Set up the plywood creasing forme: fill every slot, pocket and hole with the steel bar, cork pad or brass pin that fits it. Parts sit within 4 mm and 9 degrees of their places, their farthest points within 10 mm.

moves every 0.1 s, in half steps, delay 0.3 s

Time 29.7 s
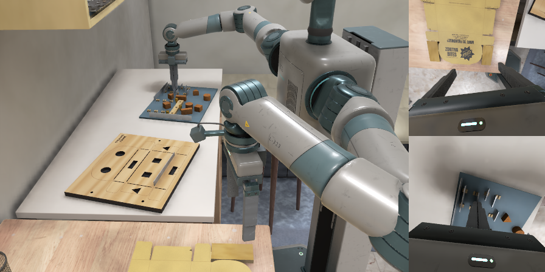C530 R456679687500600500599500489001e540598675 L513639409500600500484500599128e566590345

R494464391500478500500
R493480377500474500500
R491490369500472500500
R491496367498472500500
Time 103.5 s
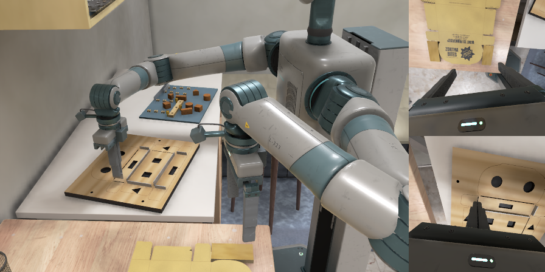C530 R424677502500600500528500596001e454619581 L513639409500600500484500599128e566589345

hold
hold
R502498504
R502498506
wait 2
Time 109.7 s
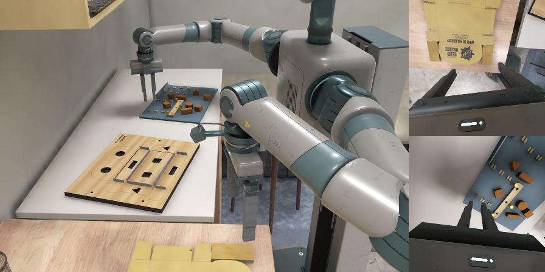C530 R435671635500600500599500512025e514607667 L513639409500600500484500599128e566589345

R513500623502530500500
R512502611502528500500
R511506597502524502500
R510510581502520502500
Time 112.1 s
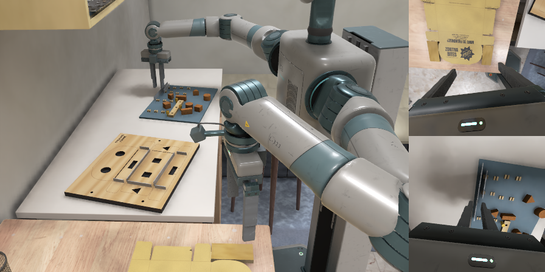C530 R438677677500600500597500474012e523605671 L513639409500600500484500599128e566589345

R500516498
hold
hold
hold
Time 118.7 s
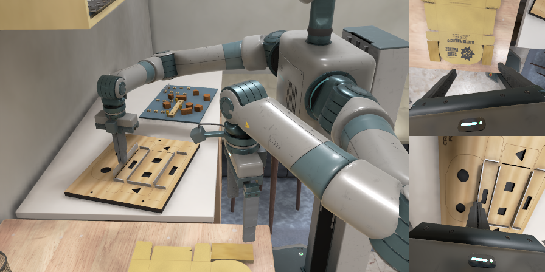C530 R424678522500600500596500472001e458621600 L513639409500600500484500599128e566589345

R502514502
R502516502
R502522502
R502528502
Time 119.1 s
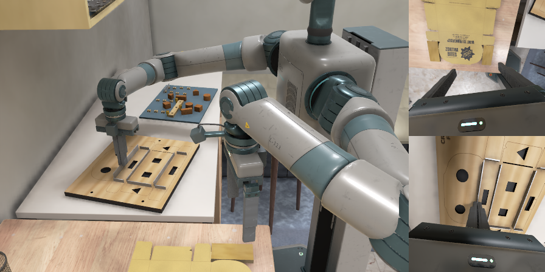C530 R424681522500600500596500472001e459623600 L513639409500600500484500599128e566589345

R504532502
R504532502
R504530502
hold
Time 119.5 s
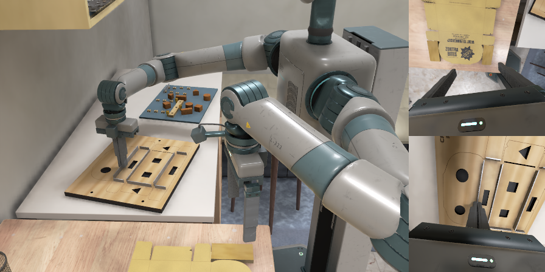C530 R423683522500600500596500472001e459624599 L513639409500600500484500599128e566589345

hold
hold
hold
R504512502
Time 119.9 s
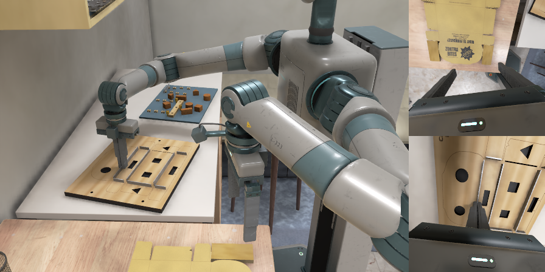C530 R423683522499600499596500472001e459624600 L513639409500600500484500599128e566589345

R504500502502500500510
R504498502502500500507
R504496502
hold
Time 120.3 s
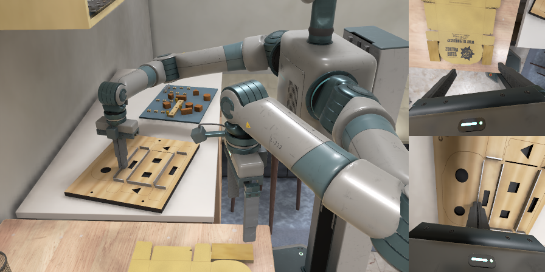C530 R423683522500600499596500472003e459624600 L513639409500600500484500599128e566589345

R504492502
R502484502
R502470504
R501452514
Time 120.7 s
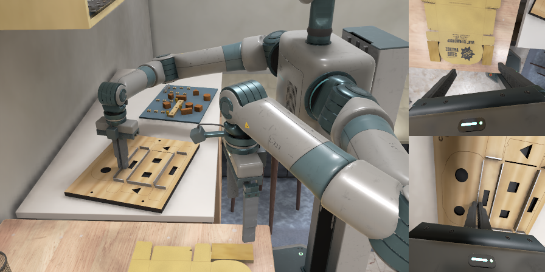C530 R424683522500600500596500472006e459624599 L513639409500600500484500599128e566589345

R504440530500500500520
R510446565
R517460597
R519478623e540482604
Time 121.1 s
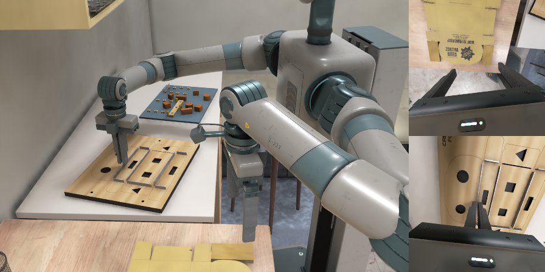C530 R424676524500600500596500472021e459620601 L513639409500600500484500599128e566589345

R519488633500498500500
R518496635
R520498637
R520498637
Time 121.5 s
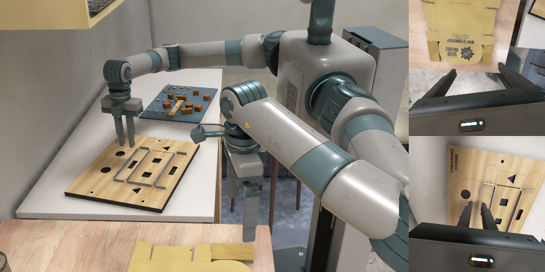C530 R427671544499600500596501472026e465617618 L513639409500600500484500599128e566590345

R520500637
R520500635
R520500637500498498500
R520498637
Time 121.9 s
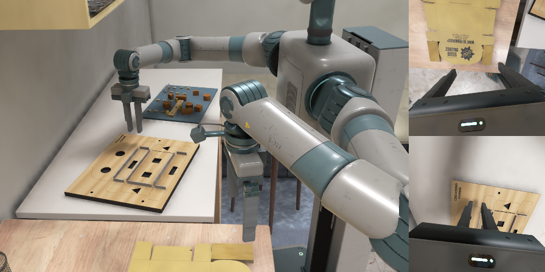C530 R430671568499600500596501473026e478615638 L513639409500600500484500599128e566590345

R520498637e584478575
R518498635e584474569
R520498635
R520498635
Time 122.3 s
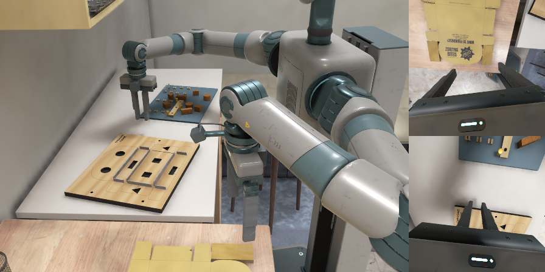C530 R433671593500600500596500474026e493613653 L513639409500600500484500599128e566590345

R520498635
R518500637500498500500
R518500635
R520498635
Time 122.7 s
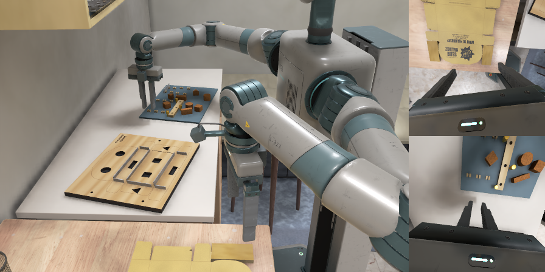C530 R436671617500600500596500474026e508608663 L513639409500600500484500599128e566589345

R520498635
R518498635502500502500
R520498635
R520498635
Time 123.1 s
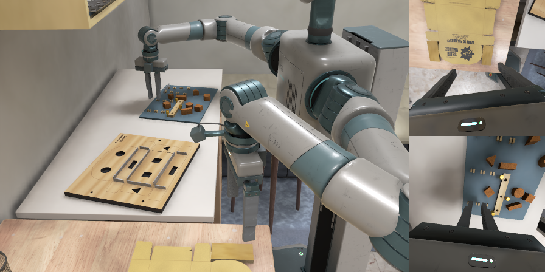C530 R439671641500600499597499475026e520605669 L513639409500600500484500599128e566589345

R521498633
R519500625502498500500
R518502615
R515506599
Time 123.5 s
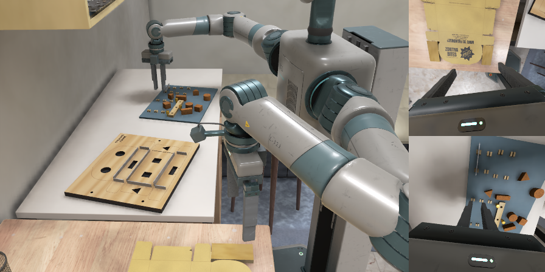C530 R443671666500600499597500475026e528602672 L513639409500600500484500599128e566589345

R513508583
R511512563
R508516544
R505516526
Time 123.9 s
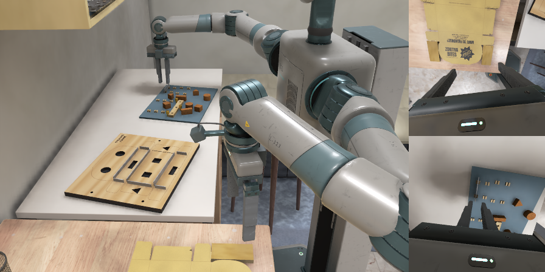C530 R445672685500600499597500476026e529602673 L513639409500600500484500599128e566589345

R503514514
hold
hold
hold
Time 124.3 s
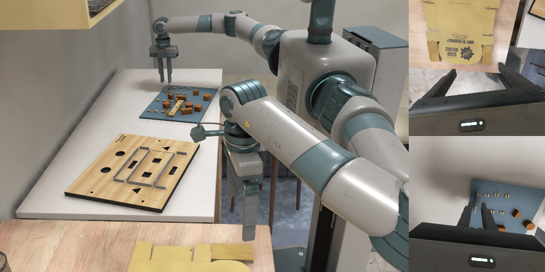C530 R446675691500600500597500476026e529602672 L513639409500600500484500599128e566589345

hold
hold
R502498498
R502498494
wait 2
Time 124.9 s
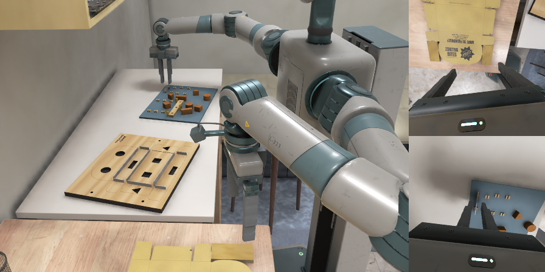C530 R446676691500600500597500476026e529602672 L513639409500600500484500599128e566589345

hold
R502506498500500500486
R502516498
R502526498
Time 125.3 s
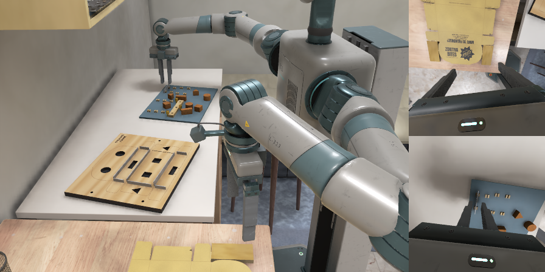C530 R446676691500600500597500476026e529602672 L513639409500600500484500599128e566589345

R502526500
R502520500
R502514498
hold
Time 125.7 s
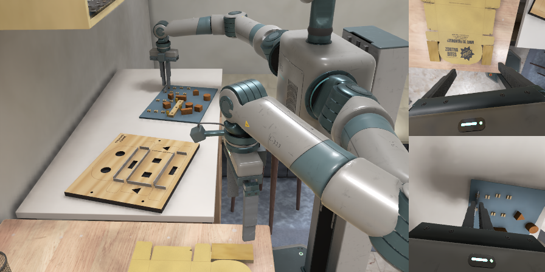C530 R446680691500600500597500476012e529603672 L513639409500600500484500599128e566589345

hold
hold
R502498498500500500488
hold
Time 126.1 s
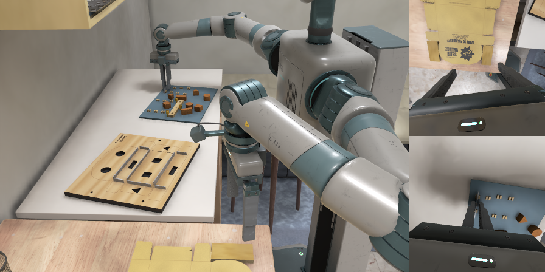C530 R446682691500600500597500476012e528604672 L513639409500600500484500599128e566589345

hold
hold
R502498500
hold
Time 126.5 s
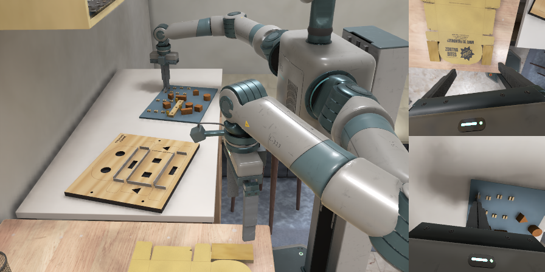C530 R446682691500600500597500476001e528604672 L513639409500600500484500599128e566589345

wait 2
R502484498
R502466498
R502444498
R502430492500498500500
R506434460500488500500
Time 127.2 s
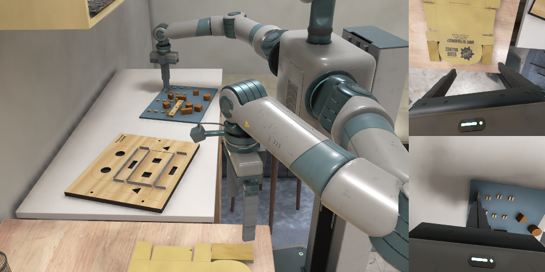C530 R446680691500600500597500476001e528603672 L513639409500600500484500599128e566589345

R506446424500476500500
R510466390500466500500
R511480374500462500500
R511490366500460500500
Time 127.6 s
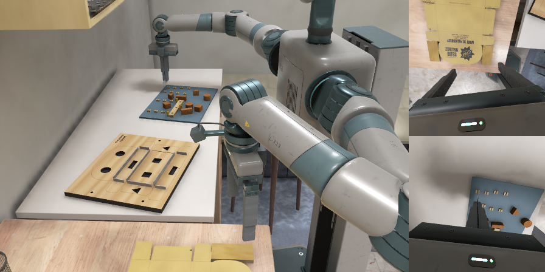C530 R446670685500600500598500482001e531601673 L513639409500600500484500599128e566589345

R512496364498460500500
R510498364498460500500
R510498364498460500500
R512498364498460500500
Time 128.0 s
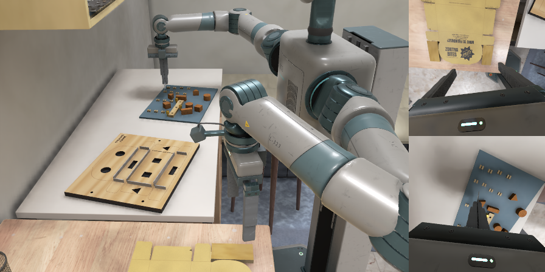C530 R448667662500600501600500506001e532600673 L513639409500600500484500599128e566589345

R512500364498458500500e459512488 Le498500502
R512500364498458498500e449512485
R510498364498460500500
R510498364498460500500
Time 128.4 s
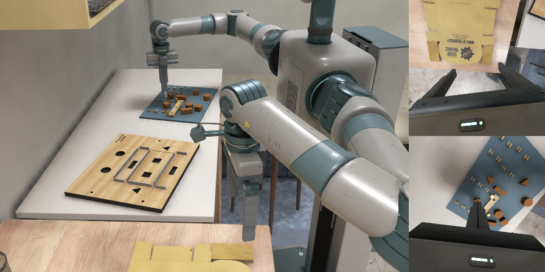C530 R449667638499600501595500530001e528602672 L513639409500600500484500599128e566589345

R511498366498460500500
R511498366498460498500
R511498366498460498500
R511498366500460500500
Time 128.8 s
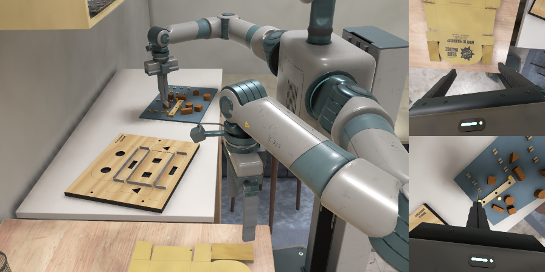C530 R451667614499600500585500553001e517605668 L513639409500600500484500599128e566589345

R509498366500460500500
R509498366500460500500e404518435
R509498366498460500500e404516427
R511498368498460500500e405516417
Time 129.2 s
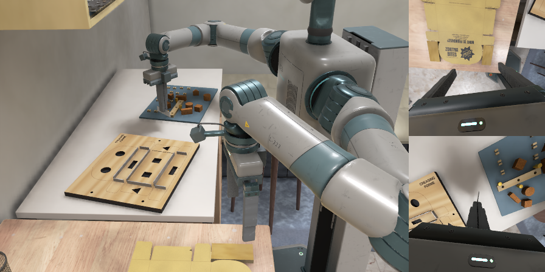C530 R452667590500600501569500573001e501610659 L513639409500600500484500599128e566589345

R511500370498460500500e407524407
R511504376500462500500e415526409
R510512388500466500500e425520410
R509522408500472500500e444522427
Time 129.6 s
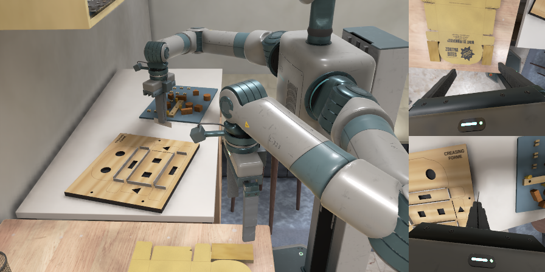C530 R454667566500600500548500588001e484613645 L513639409500600500484500599128e566590345

R506530428498478500500
R504536456498486500500
R503536478
R502530494
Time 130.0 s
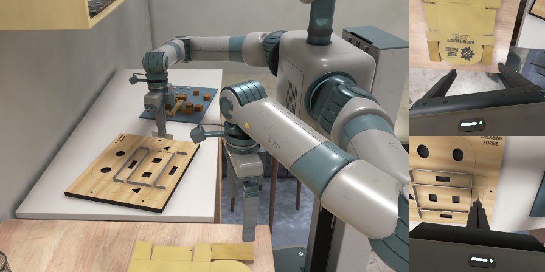C530 R455671549500600501531499595001e472617630 L513639409500600500484500599128e566589345

R502522500
hold
hold
R502500502
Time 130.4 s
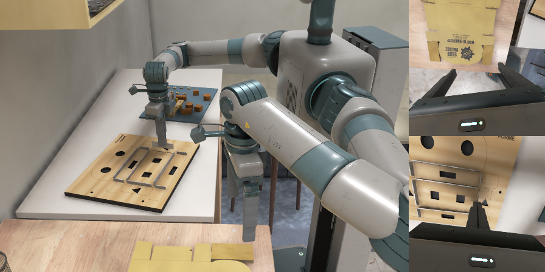C530 R455677546500600500528500596001e471621628 L513639409500600500484500599128e566590345

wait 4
R502498502
R502498504
hold
hold
hold
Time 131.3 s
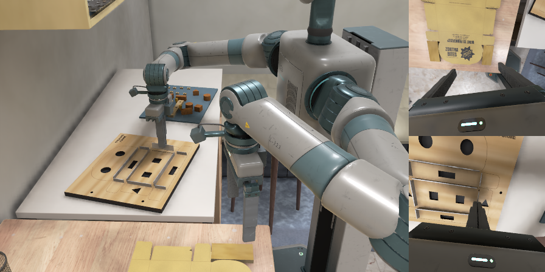C530 R455677546500600500528500596001e472621628 L513639409500600500484500599128e566590345

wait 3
R500504502500498500500
R500508502
R500510502
R502510500
R502512500
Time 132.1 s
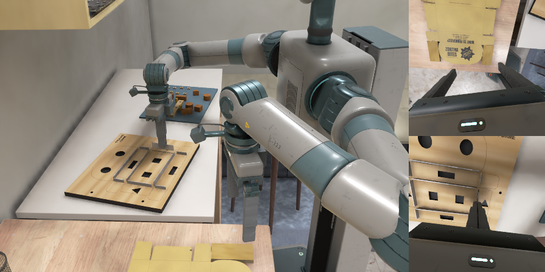C530 R455678546500600500528500596001e472621628 L513639409500600500484500599128e566590345

R502514500
R502516502
R502518502
R502524502
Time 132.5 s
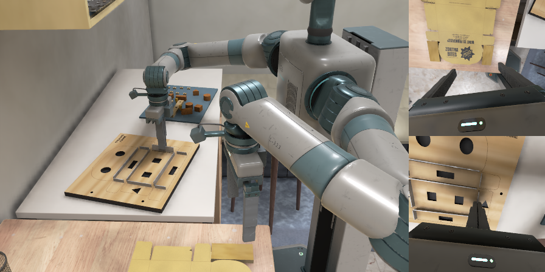C530 R455680546500600500527500596001e472623628 L513639409500600500484500599128e566590345

R502530502
R502532502
R502534502
hold
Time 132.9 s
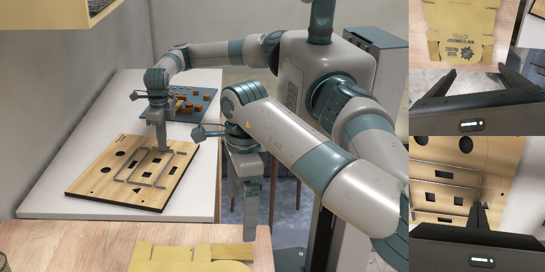C530 R455682546499600500528500596001e473624629 L513639409500600500484500599128e566589345

hold
hold
R504514502
R504502502500500498510
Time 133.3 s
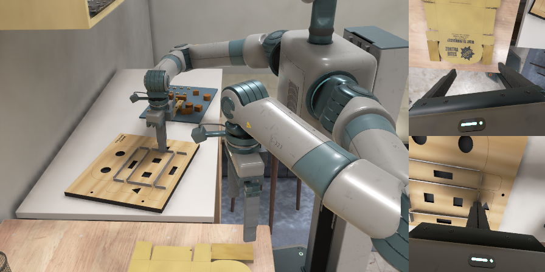C530 R455683546499600500528500596001e473624629 L513639409500600500484500599128e566589345

R504500502500500498508
hold
hold
R504492502
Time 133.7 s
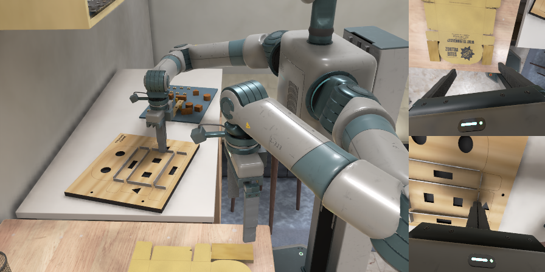C530 R455683546500600500528500596010e473624628 L513640409500600500484500599128e566590345

R502482500
R500470502
R501454510500504500500
R503444524500508502540
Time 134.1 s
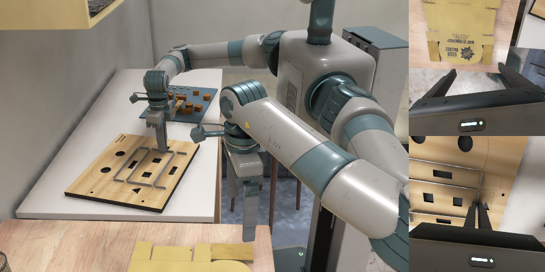C530 R455683546500600500528500596007e473624628 L513639409500600500484500599128e566590345

R507448554500520502540
R509460583500530500540
R512474607498538500521
R511486617500542500500
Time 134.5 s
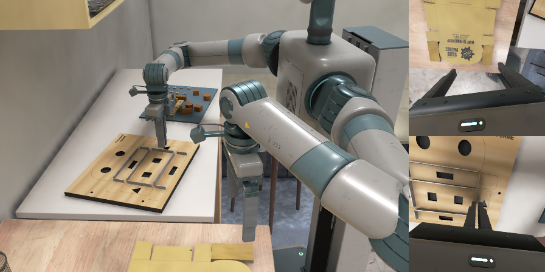C530 R455675548500600500531500595025e474619632 L513639409500600500484500599128e566589345

R513494619500544500500
R511498619500544498500
R513500619500544498500
R511500619500544500500
